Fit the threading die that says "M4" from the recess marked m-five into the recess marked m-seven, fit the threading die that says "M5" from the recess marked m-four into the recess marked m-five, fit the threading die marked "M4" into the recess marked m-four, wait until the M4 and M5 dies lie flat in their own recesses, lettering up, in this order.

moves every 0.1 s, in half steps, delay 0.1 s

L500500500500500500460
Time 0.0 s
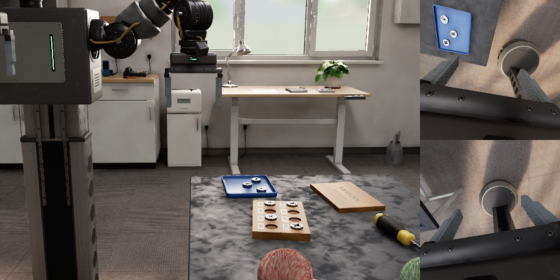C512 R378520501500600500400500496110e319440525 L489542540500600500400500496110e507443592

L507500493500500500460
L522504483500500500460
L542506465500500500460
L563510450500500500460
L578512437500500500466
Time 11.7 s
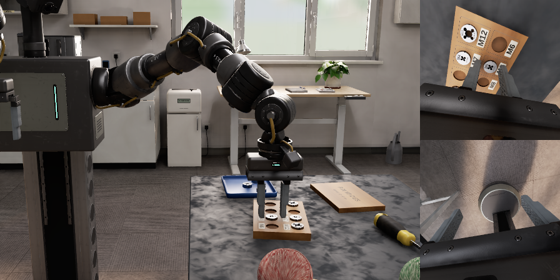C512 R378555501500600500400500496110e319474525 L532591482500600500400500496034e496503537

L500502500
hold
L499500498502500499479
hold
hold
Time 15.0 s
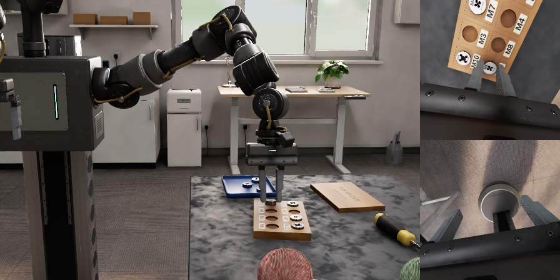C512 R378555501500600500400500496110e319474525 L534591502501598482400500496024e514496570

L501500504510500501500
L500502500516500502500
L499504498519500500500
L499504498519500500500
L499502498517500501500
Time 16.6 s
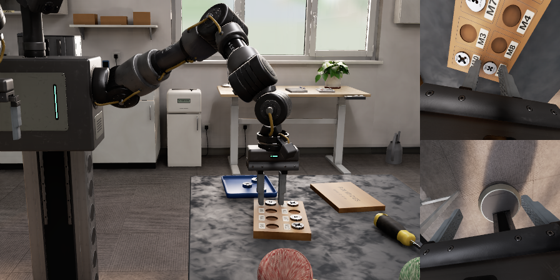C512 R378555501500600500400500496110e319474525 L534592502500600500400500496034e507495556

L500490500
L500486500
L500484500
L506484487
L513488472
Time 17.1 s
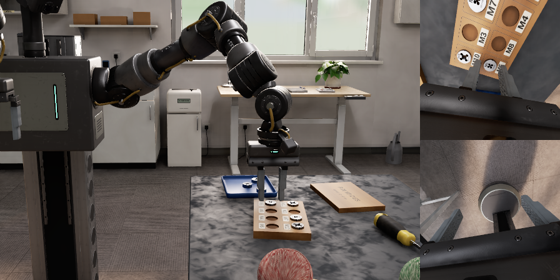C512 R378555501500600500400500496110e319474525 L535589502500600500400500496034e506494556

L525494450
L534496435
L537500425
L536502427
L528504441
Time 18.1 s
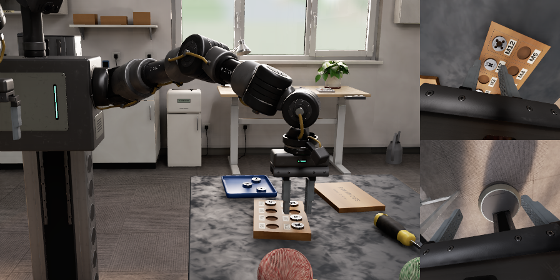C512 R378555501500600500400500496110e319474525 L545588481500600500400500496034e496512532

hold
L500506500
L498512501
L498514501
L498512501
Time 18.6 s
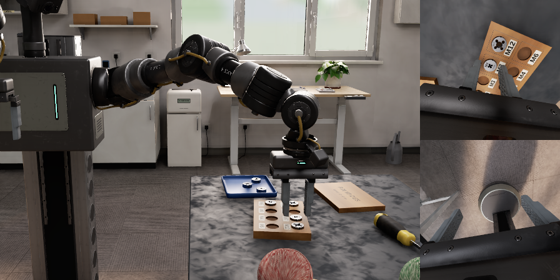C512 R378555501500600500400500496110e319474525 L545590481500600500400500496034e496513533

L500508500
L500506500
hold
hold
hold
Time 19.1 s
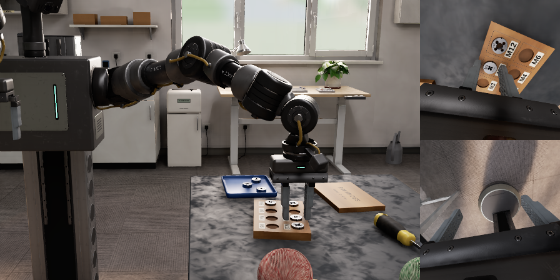C512 R378555501500600500400500496110e319474525 L545592481500600500400500496034e496514532

L500498500500500500479
hold
hold
L498500501
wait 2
L500498500
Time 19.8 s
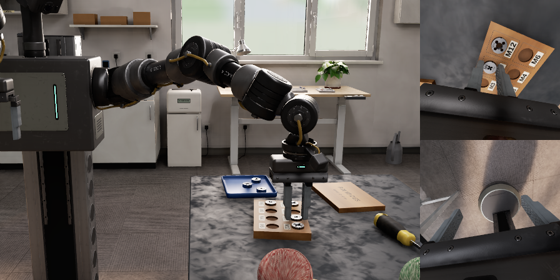C512 R378555501500600500400500496110e319474525 L545592481500600500400500496024e496514532

L500494500
L500488500
L500480500
L493480500497500499500
L479484501493500500500
L464490504486500500500
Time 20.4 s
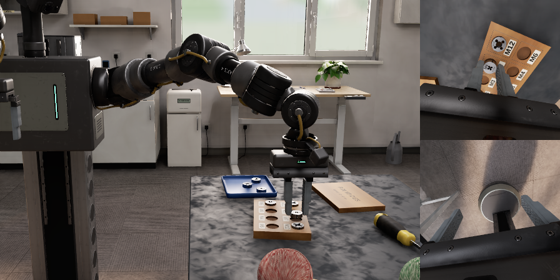C512 R378555501500600500400500496110e319474525 L544588480500600499400500496024e497509535

L453494505481500500500
L448498505480500499500
L454502503483500499500
L469506501488500500500
L486508500
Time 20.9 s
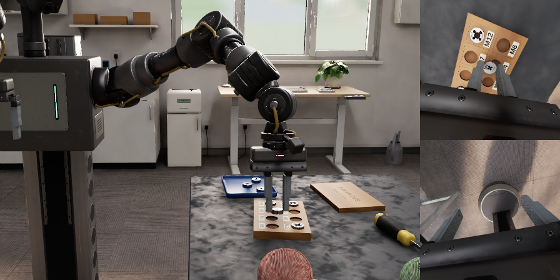C512 R378555501500600500400500496110e319474525 L533588482501599484400500495024e505500550

L494508499
L500504500500500500500
hold
hold
hold
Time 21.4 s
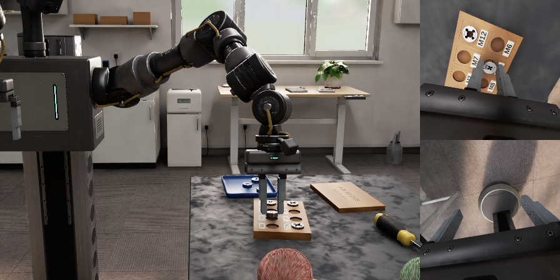C512 R378555501500600500400500496110e319474525 L532589481501598483400500495024e506500550

L500500500
L500502500
L498504501
L498506501
hold
L501502502
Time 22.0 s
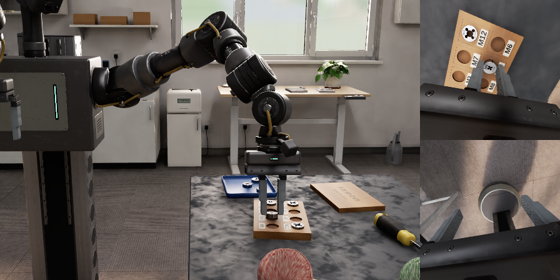C512 R378555501500600500400500496110e319474525 L532590482501599483400500495024e506500550

L499500503
L499500503507500500500
L499502503513500501500
L500504500517500501500
L499504498517500501500
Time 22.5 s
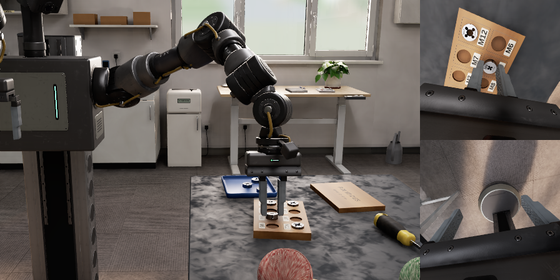C512 R378555501500600500400500496110e319474525 L532591482500599488400500495024e503501545

L499504498517500501500
L500504500514500500500
L500502500
hold
hold
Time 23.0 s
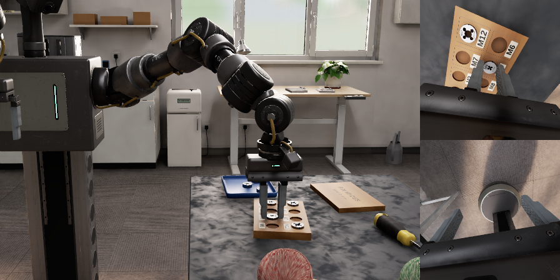C512 R378555501500600500400500496110e319474525 L532592482500600500400500495024e497504538

L498500501500500500514
L500500500501500502510
hold
L500500500
hold
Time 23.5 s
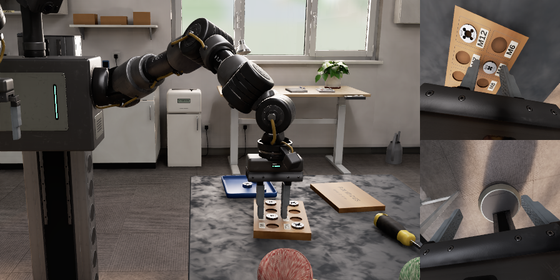C512 R378555501500600500400500496110e319474525 L532592482500600500400500495034e497504537

L498494501
L500490500
L499478498
L498466501500500500540
L495446503499500498540
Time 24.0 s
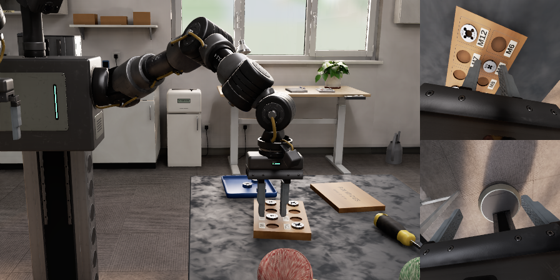C512 R378555501500600500400500496110e319474525 L532589482500600500400500496034e496502537

L494432509499500498540
L488420515500500500536
L483418521
L479424523
L478438524
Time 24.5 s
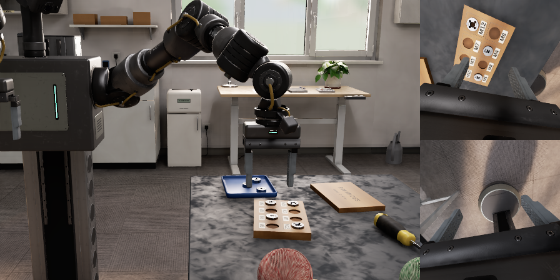C512 R378555501500600500400500496110e319474525 L530571485500600499400500495079e493490543

L479452523
L484464520
L490482511
L496494505
hold
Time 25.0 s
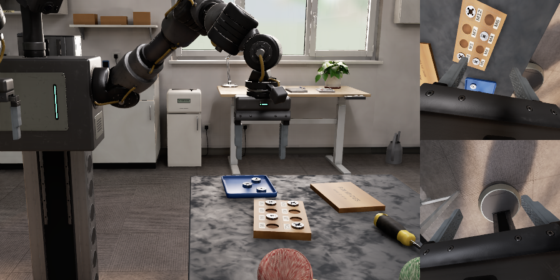C512 R378555501500600500400500496110e319474525 L526562490500600499400500495079e492483548

hold
hold
hold
hold
hold
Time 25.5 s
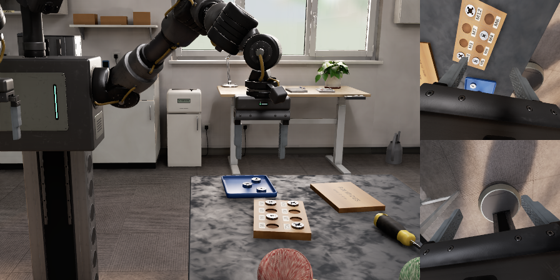C512 R378555501500600500400500496110e319474525 L526562490500600500400500495079e492483548

hold
hold
hold
hold
hold
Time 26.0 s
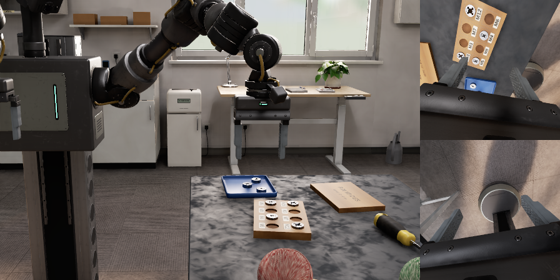C512 R378555501500600500400500496110e319474525 L526562490500600500400500495079e492483548

hold
hold
hold
hold
hold
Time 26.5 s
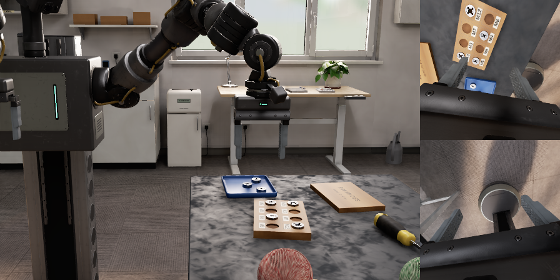C512 R378555501500600500400500496110e319474525 L526562490500600500400500495079e492483548

done
